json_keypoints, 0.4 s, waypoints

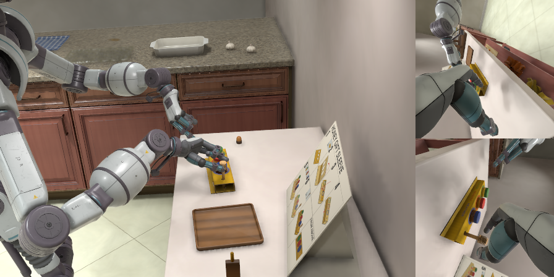R 686 -241 962, 79 -42 -45, 46 89 -1, 27, tips 22 25 153, 22 90 155, 9 54 92. L 661 97 940, 66 -12 -74, 27 96 8, 74, tips 21 6 153, 22 -122 154, 9 -54 93. Camera 331 -1685 1815, 19 87 -45, 97 -25 -7
{"right": {"points": [590.7, -190.8, 1015.4, 674.8, -261.6, 961.9, 696.5, -220.1, 961.6], "thumb": [21.5, 25.1, 153.2], "index": [22.3, 90.2, 155.1], "middle": [8.5, 54.4, 92.4]}, "left": {"points": [582.1, 111.2, 1029.4, 673.5, 142.5, 944.0, 648.5, 52.0, 936.1], "thumb": [21.3, 6.5, 153.1], "index": [21.6, -121.7, 154.4], "middle": [8.8, -54.4, 92.8]}}

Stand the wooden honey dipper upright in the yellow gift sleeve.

{"right": {"points": [550.3, -169.1, 1043.4, 632.4, -245.0, 991.3, 658.7, -194.8, 990.4], "thumb": [21.5, 17.1, 153.2], "index": [21.3, 98.3, 154.1], "middle": [8.5, 53.8, 91.7]}, "left": {"points": [581.6, 110.7, 1029.0, 673.1, 142.5, 944.0, 648.9, 52.0, 936.1], "thumb": [21.3, 6.0, 153.1], "middle": [8.8, -54.5, 93.0]}}
